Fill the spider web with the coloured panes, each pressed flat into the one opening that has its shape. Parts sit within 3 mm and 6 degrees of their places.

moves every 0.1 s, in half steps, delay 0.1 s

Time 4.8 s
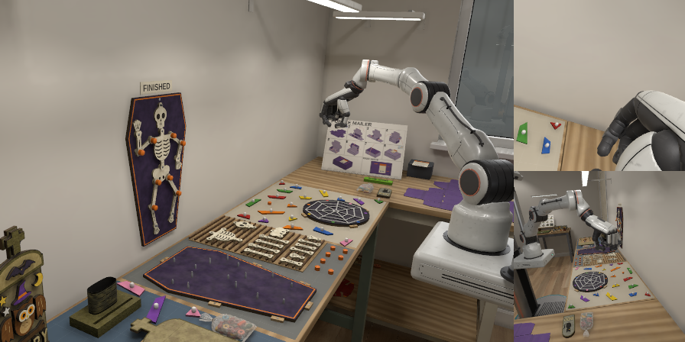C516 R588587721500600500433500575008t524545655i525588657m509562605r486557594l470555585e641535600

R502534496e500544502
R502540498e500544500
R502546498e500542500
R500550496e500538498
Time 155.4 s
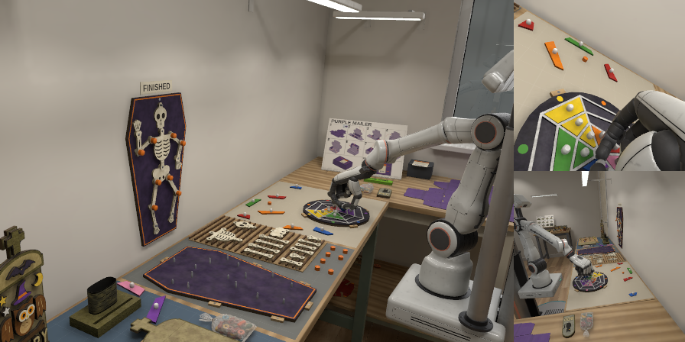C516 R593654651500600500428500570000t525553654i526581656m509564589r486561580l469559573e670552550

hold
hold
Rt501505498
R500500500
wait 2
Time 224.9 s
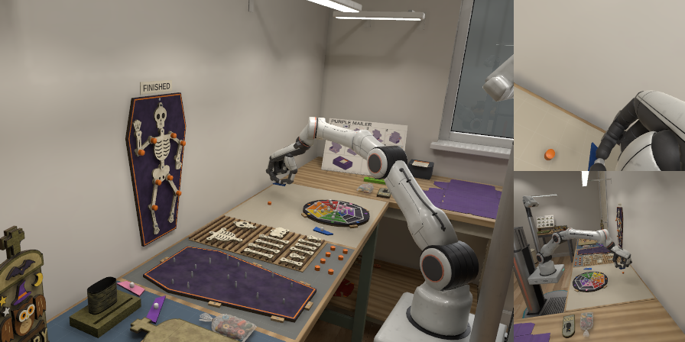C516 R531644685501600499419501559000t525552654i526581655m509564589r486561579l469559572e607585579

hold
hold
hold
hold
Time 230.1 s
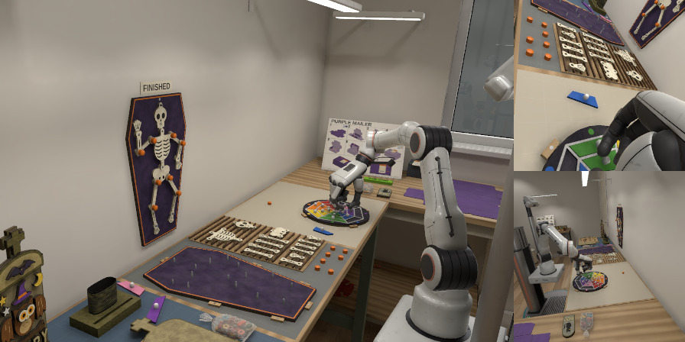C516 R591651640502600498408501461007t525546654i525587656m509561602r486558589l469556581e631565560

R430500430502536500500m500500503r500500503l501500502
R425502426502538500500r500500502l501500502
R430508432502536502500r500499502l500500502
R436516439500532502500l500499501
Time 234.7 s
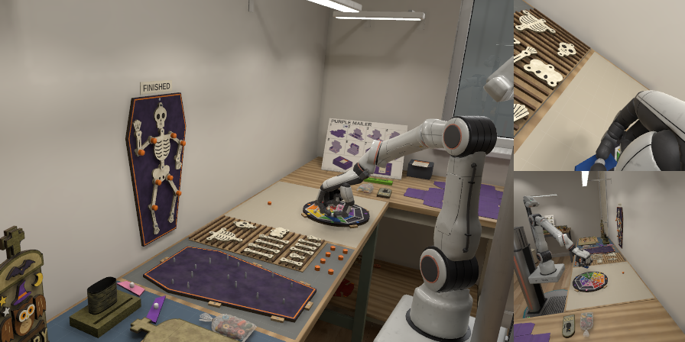C516 R578651620500600498416501555000t525552654i526581656m509564589r486561580l469559572e635550516

R541500529502558498500
R536498527502554498500
R534500523502550496500
R532500523504548496500
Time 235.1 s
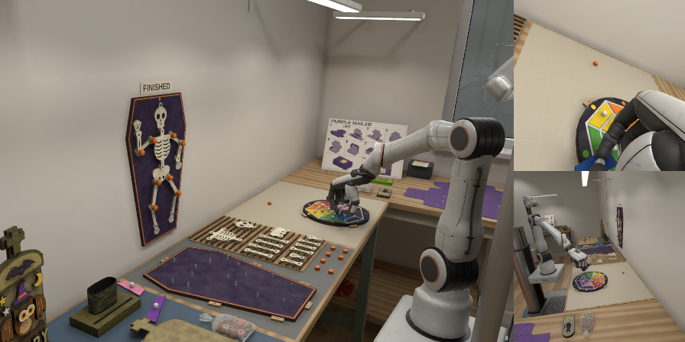C516 R587651626499600498447501585000t525552654i526581656m509564589r486561580l469559572e637550510

R532500523504546498500
R532500521502544498500
R532502523500548496500
R532504523500548496500
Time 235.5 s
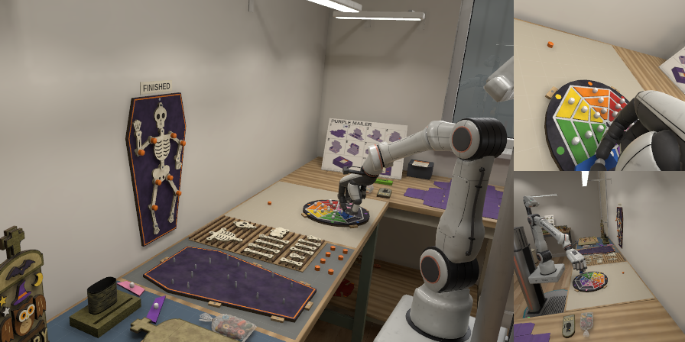C516 R594651631498600499479501598000t525552654i526581656m509564589r486561580l469559572e638550509

R534508525502548496500
R532512523502546496500
R524512518502536496500
R515510511502522496500
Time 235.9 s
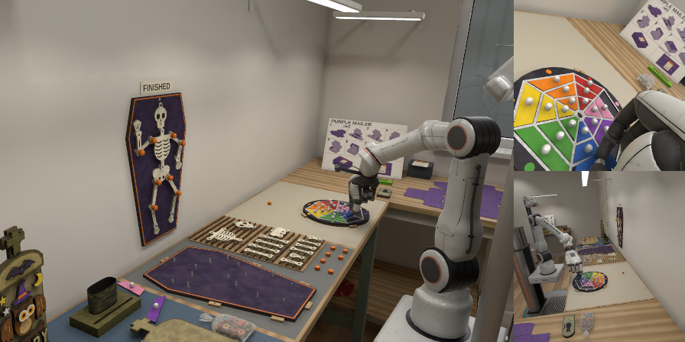C516 R600653636499600499514501599000t525552654i526581656m509564589r486561580l469559572e636550513

R508504505500510498500
hold
hold
R500500498
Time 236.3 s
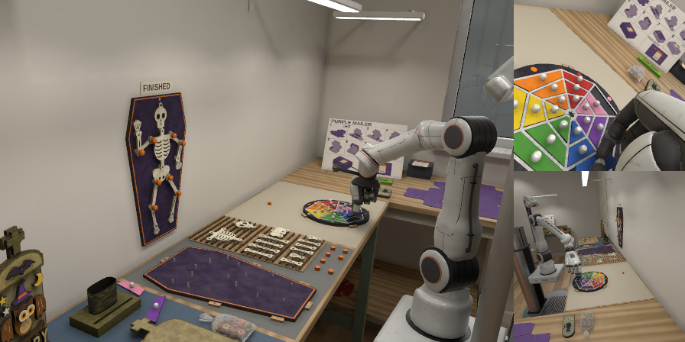C516 R602654638499600499521501598000t525552654i526581656m509564589r486561580l469559572e635550515

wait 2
R500500500
hold
R500500500
R500500498
hold
R500500498
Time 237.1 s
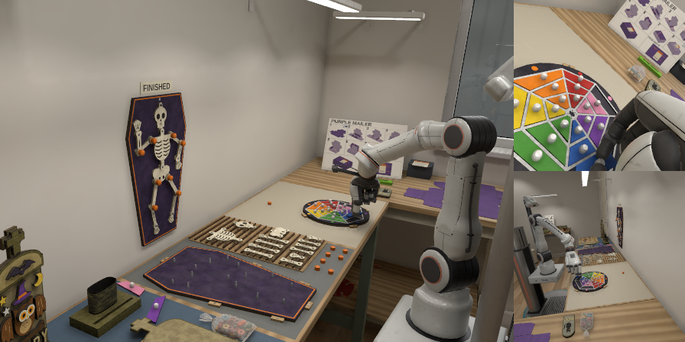C516 R602654638500600499521501598000t525552654i526581656m509564589r486561580l469559572e635550516

R500508500
R500516498
R500520498
R498518500
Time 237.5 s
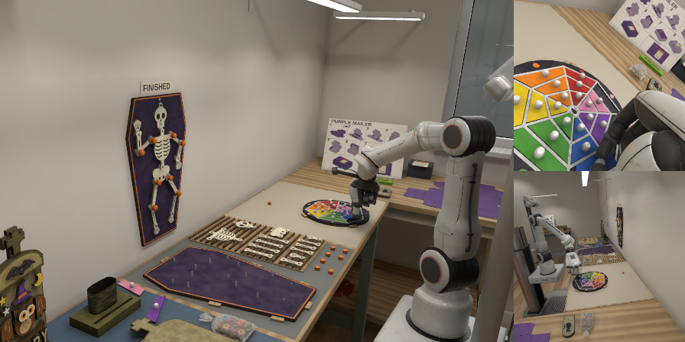C516 R602657637500600499521501598000t525552654i526581656m509564589r486561580l469559572e635550516

R500516500
R500512498
R500512498
R500514498
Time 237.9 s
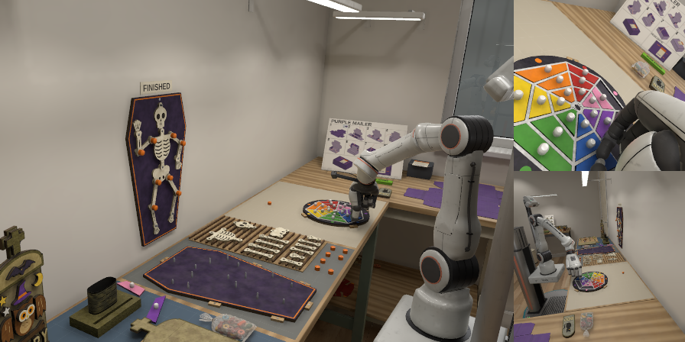C516 R601660637500600499521501598000t524552654i526581656m509564589r486561580l469559572e634550518

hold
hold
R502504500i500498500
R502500500t500501500i500499500
R500498498t500499500i500501500
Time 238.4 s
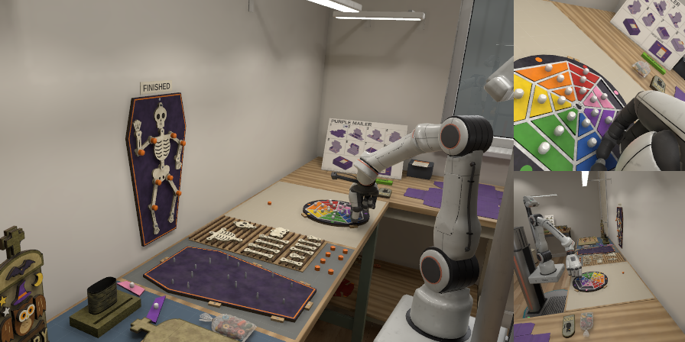C516 R601661637499600499521501598000t524552653i526581655m509564589r486561580l469559572e634550518

Rt500498500i500502500
Rt500498500
Rt500497500i500502500
Rt500497500i499503500
hold
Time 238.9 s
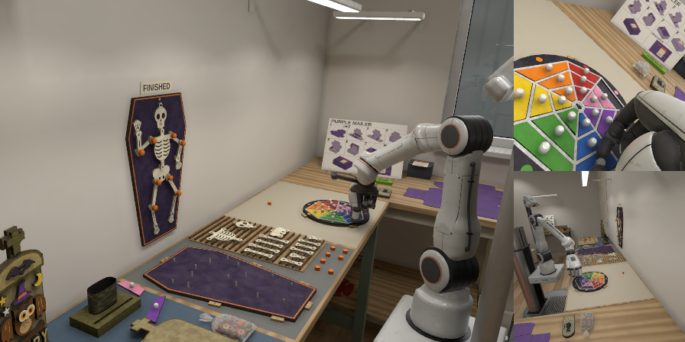C516 R601661637500600499521501598002t524550653i526583655m509564589r486561580l469559572e634550518

Ri499502500
Ri500502500
R502494500
R500482500i500500499
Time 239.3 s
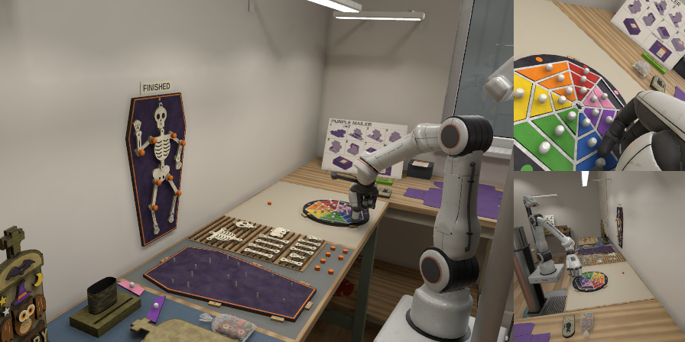C516 R601661637500600499521501598006t524547653i525586655m509564589r486561580l469559572e634550518

R498464498i500499500m500499505r500499502l500499502
R493446493t500499501i500500501m500498510r500497508l500499505
R478436476498496500500m500497511r500498506l500498504
R456434456498492500500t500499501m500500509r500496506l501497507
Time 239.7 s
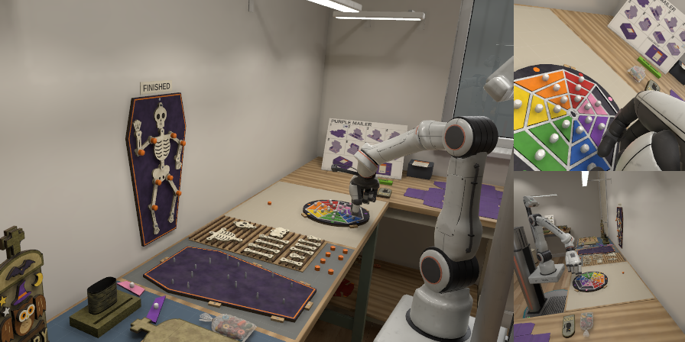C516 R600652636500600499521501598006t524547654i525586655m509562596r486559585l469558576e635550515

R434444434500490500500i499501501m500500506r500497505l501499505
R417460419500488500500r500498505
R408478410498484500500m500500503l501500502
R406492408498484500500r500500502l500500502
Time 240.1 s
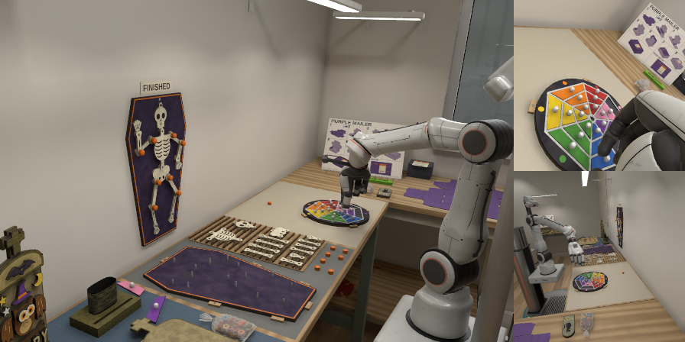C516 R585641621500600501513500599007t524546655i525588657m509561604r486556591l469557581e641550505

R405500406496484500500r500501502
R405504406496484500500r500501502l500499502
R406502408496484502500l501499501
R405502406496484502500l501499501
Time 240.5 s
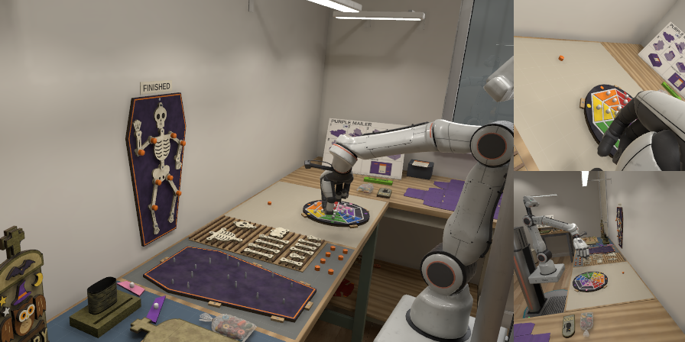C516 R565640601501600501501499600007t524546655i525588657m509561605r486557593l469556584e647551503

R406504408496484502500
R403504406496484502500
R405502406496484500500
R408502408496484500500
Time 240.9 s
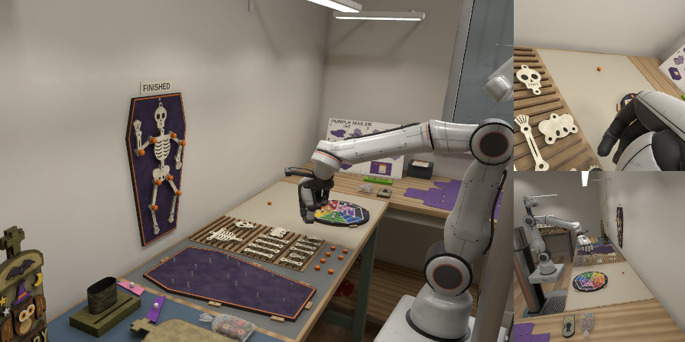C516 R545640581501600501490499600007t524546655i525588657m509561605r486557594l470555584e646551507

R404502408496484502500
R403502406496484502500
R405502406498484502500
R406502408498484502500
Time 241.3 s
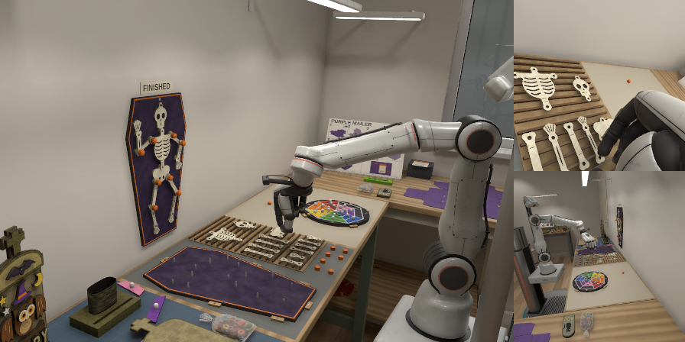C516 R525641560501600501479499598007t524546655i525588657m509562605r486557594l470555584e637550512

R406502408496484502500
R408502410496484500500
R405500406498484502500
R406500408498484502500
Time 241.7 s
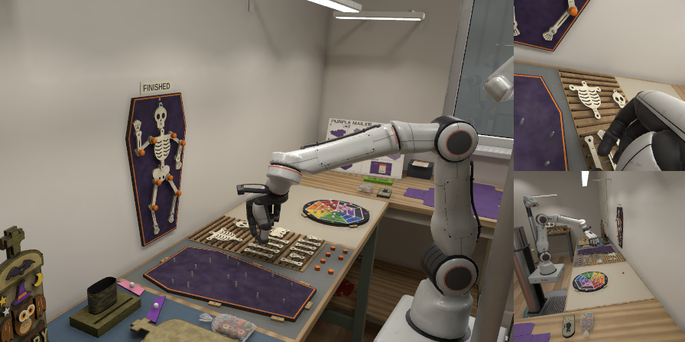C516 R505641540501600501468499595007t524546655i525588657m509562605r486557594l470555584e622551512

R405502406496484502500
R404502408496484502500
R408500410498484502500
R406500408498484502500
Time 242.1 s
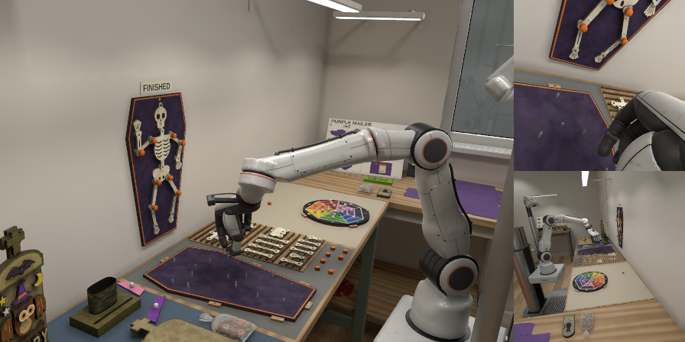C516 R485641520501600501458500591007t524546655i525588657m509562605r486557594l470555584e606556508

R406502408498484502500
R403506406498484502500
R410516412498484504500
R412532413498484504500
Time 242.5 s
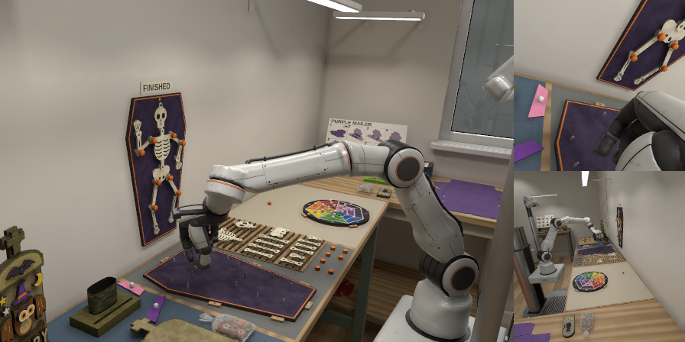C516 R465642499502600501448500585007t524546655i525588657m509562605r486557594l470555584e588566500

R428546430498488504500
R447554450498492502500
R471548472498494504500
R489534489
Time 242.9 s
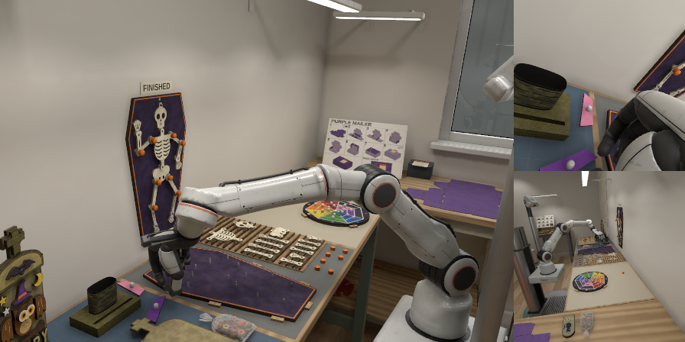C516 R451652485502600501441500581007t524546655i525588657m509562605r486557594l470555584e573580492

R500518500
R502506502
hold
R502498500500500500500
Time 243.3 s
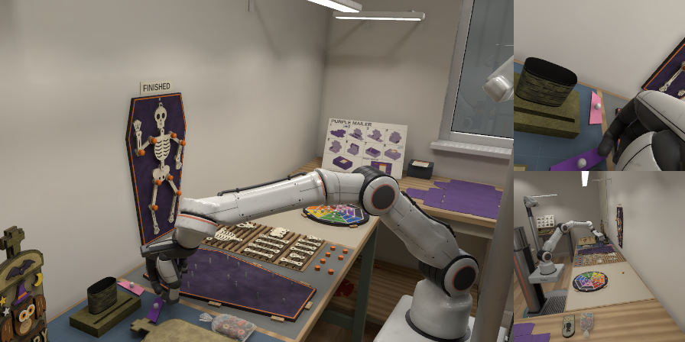C516 R450656484500600500441500580007t524546655i525588657m509562605r486557594l470555584e573581492

hold
hold
R498504498
R492512495
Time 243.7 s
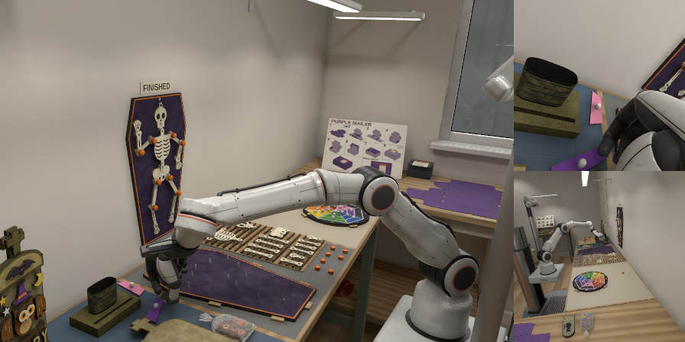C516 R450656484500600501441500581007t524546655i525588657m509562605r486557594l470555584e572581492

R487516491500498500500
R487514489t500502500i500498500
R491516493t500502499i500498499m500500499r500500499l500500499
R498516496t500502500i500498500m499500500r499500500l501500500
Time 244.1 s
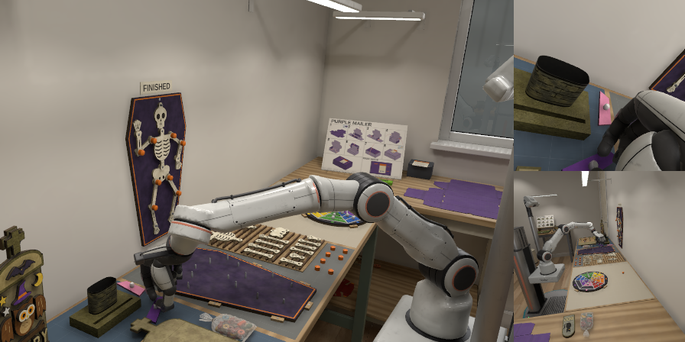C516 R447660482501600501440500580006t524547655i525587657m509562605r486557594l470555584e570584490

R502512500i500498499
R502506500t501502499i501497499m500500497r500501497l500501498
Rt500499500i500499500m500501501r500500501l500500501
Rt500501499i500498499m500501500r500500499l500500499
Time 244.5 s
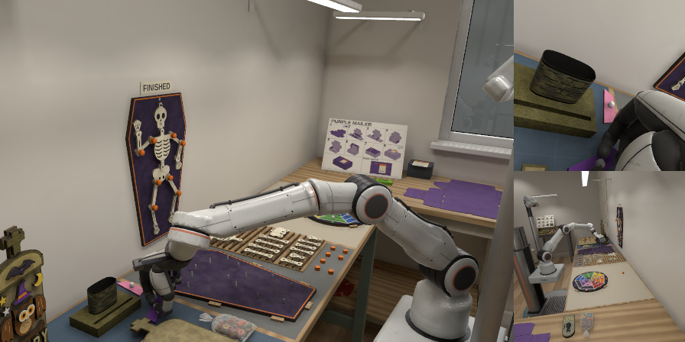C516 R447663482500600501440500580003t525549654i526585656m509561603r486557592l470556583e569586490

Rt500502499i500498499m500500496r500501496l501500497
Rt500503499i500497499r500500496
Rt500503499i500497499m500500495r500500496l501501496
Rt500500502i500500502m500500505r500500505l500499504
Rt500498502i500502502r500500505
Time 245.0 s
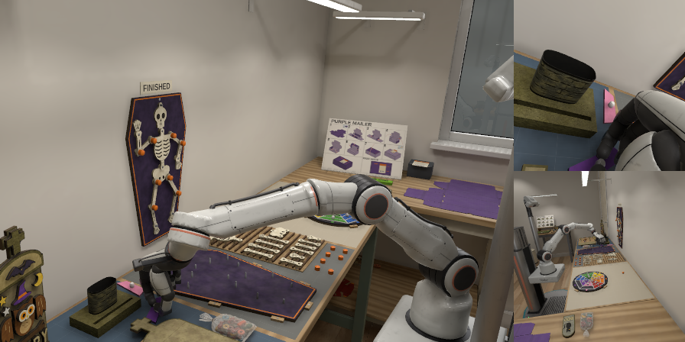C516 R447663482500600501440500580000t525551653i526582655m509562599r486557589l470556580e569586490

Rt500500501i500499500m500500504r500500503l500500503
Rt500503499i500497499m500500496r500501496l501501497
Rr500500496
Rt500503498i500497499m500500495r500500496l501501496
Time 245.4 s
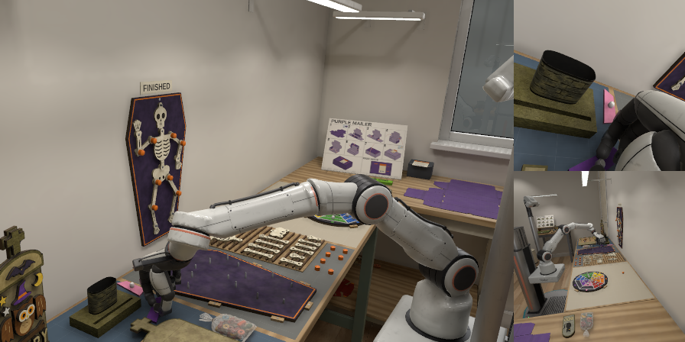C516 R447662482500600501440500580000t525551654i526582656m509561603r486557592l470556583e569586490

Rt500503499m500500496r500500496l501501497
Rm500500496r500501496l501501497
Ri500497499m500500496r500501496l500501497
Rt501503499m500500496r500501496l500501497
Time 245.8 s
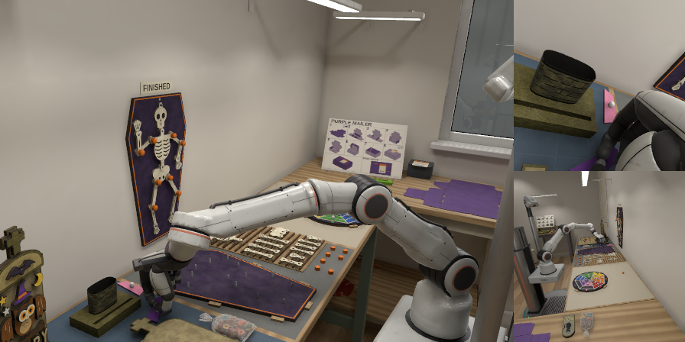C516 R447662482500600501440500580000t524552654i526581656m509562597r486558586l470557578e569586490

R504496502t501504499m500500496r499501496l500501497
Rm500501497l500501497
Ri501496499m500501497r499501497
R502496502m500502498r500502498l500501498
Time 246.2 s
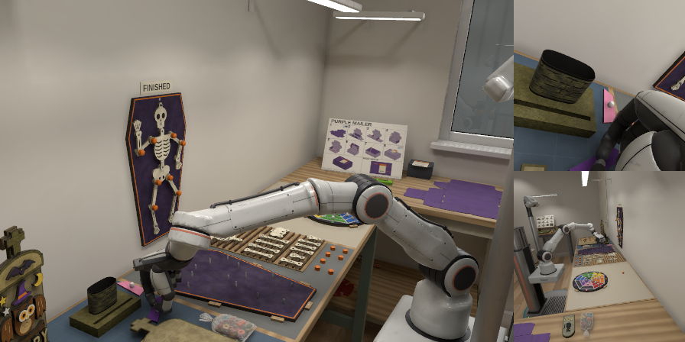C516 R447662482500600501440500580000t525552654i526581656m509562592r486559582l469559574e569585490

hold
hold
R504486500
R504472500
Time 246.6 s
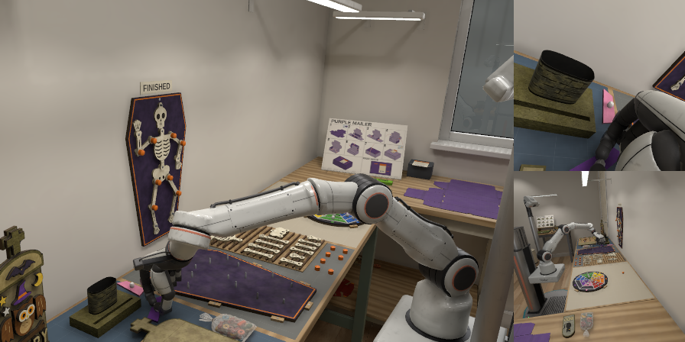C516 R447662482500600501440500580000t525552655i526580656m509564590r486560580l469560573e569585490

R502452500
R504440504t500504498m500500499r499501499
R515434513
R529436528
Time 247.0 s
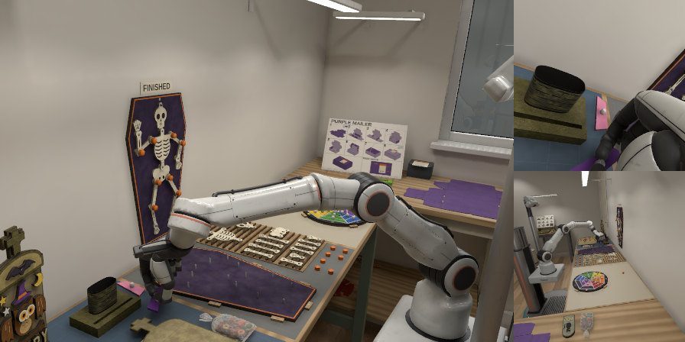C516 R447653482500600501440500580000t525552655i526580656m509564590r486560580l469560573e570584490

R551452552500502500500
R571468574
R586484585498502500500
R590492588500504500500
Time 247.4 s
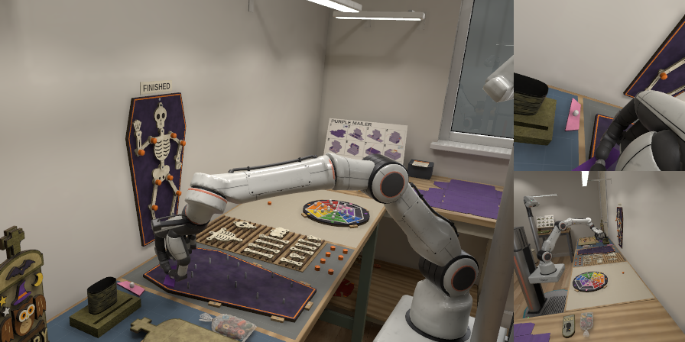C516 R456643493500600500441500580000t524552654i526580656m509564589r485561579l469560572e581572496

R590498590
R590498592502504498500
R592498592500504498500
R590498590500504498500
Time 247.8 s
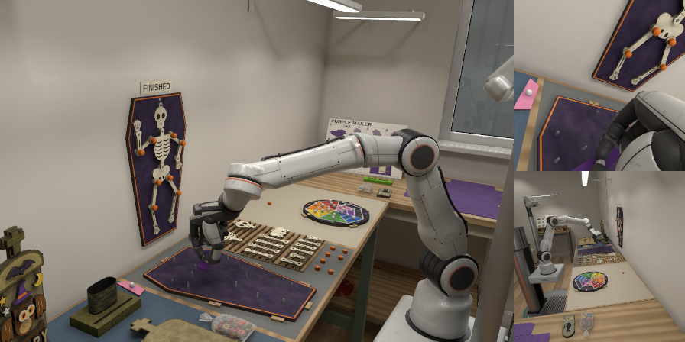C516 R475643513499600500442500582000t524552654i526580656m509564589r485561579l469560572e600558506

R590498592502504498500
R590498592502504498500
R590498590502504498500
R590498590502504498500
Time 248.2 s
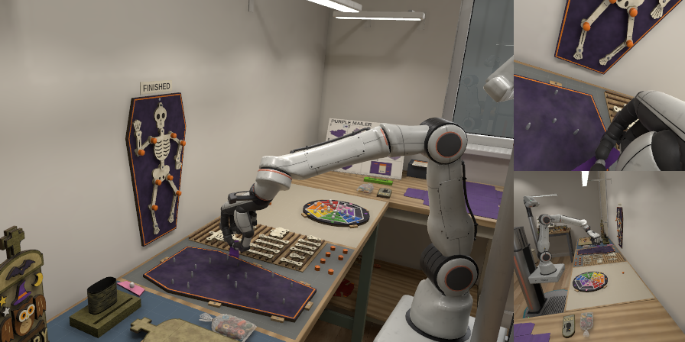C516 R494643533499600499444500583000t524552654i526580656m509564589r485561579l469560572e618552511

R590498592502504498500
R590498592502504498500
R588498591502504498500
R588498591502504500500
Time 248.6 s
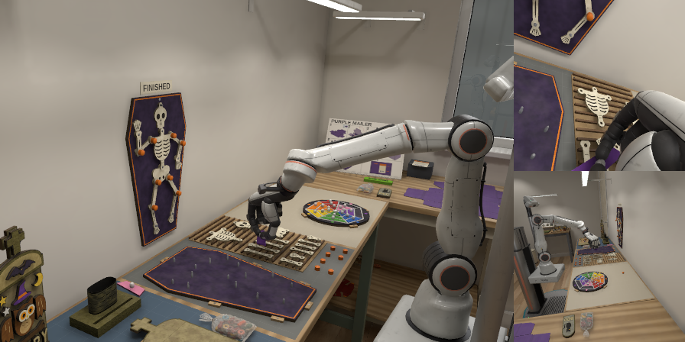C516 R513643553500600499446501584000t524552654i526580656m509564589r485561579l469560572e634550512

R590498592502504500500
R590498590502504498500
R588498591502504498500
R588498593502504498500
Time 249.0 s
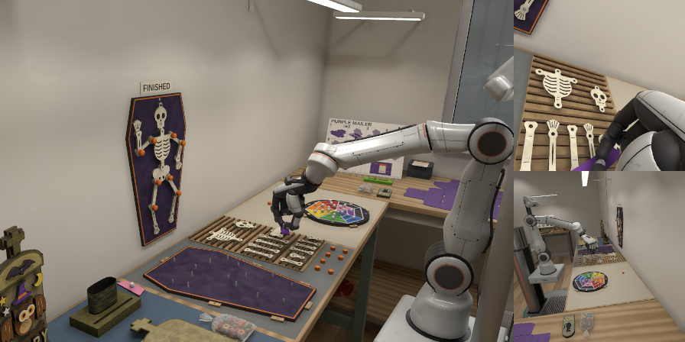C516 R532643573499600498448501586000t524552654i526580656m509564589r485561579l469560572e646551508

R588498593504504498500
R588498593504504498500
R588500593502504498500t502504499
R588498593502504498500
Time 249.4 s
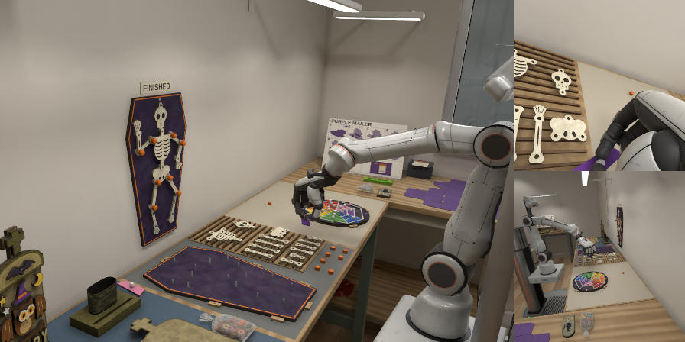C516 R551643593500600499450501587000t524552654i526580656m509564589r485561579l469560572e648551502

R590498592502504498500
R590498592
R588500593504504498500
R586500593504504498500
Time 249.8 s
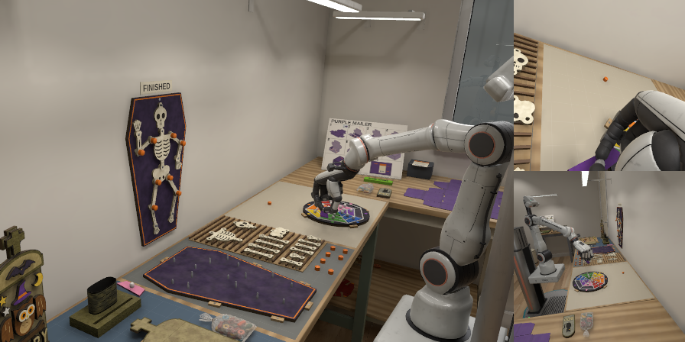C516 R570643613499600498452502588000t525552655i526580657m509564589r485561579l469560572e643551502

R586500593502504500500
R588502593502504500500
R591512594502504498500
R586524589502504498500
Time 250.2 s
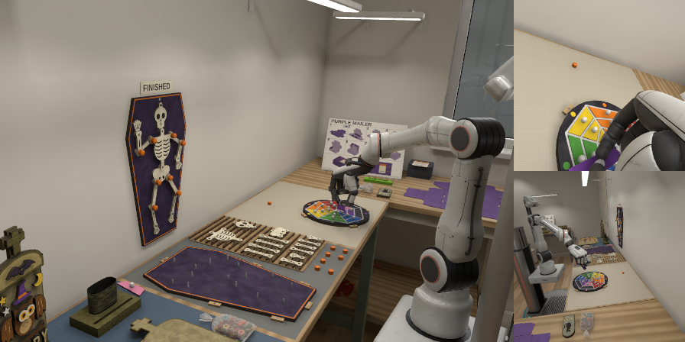C516 R589643633499600498455501589000t525552655i526580657m509564589r485561579l469560572e637550511

R582538585502504498500
R575544578
R553536556
R533522535504502498500
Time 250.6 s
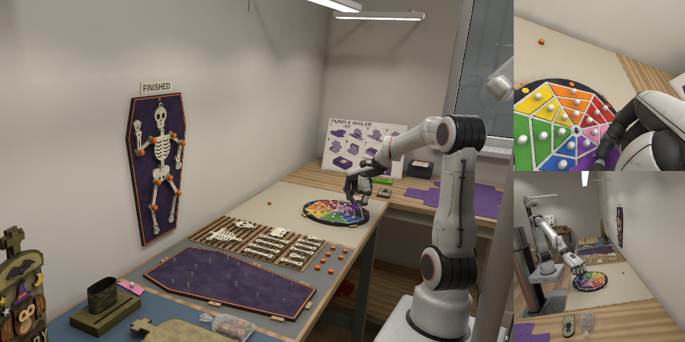C516 R606650652499600498456502590000t525552655i526580657m509564589r485561579l469560572e635552528

R513508515
R502502504
hold
hold
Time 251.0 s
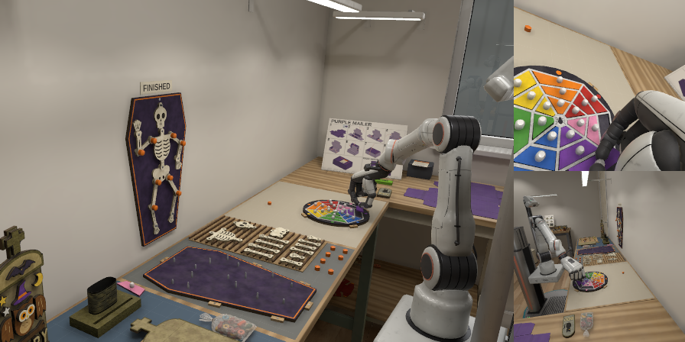C516 R611654657500600499457501590000t525552655i526580657m509564589r485561579l469560572e635553533

hold
hold
R498500498
R496500498
hold
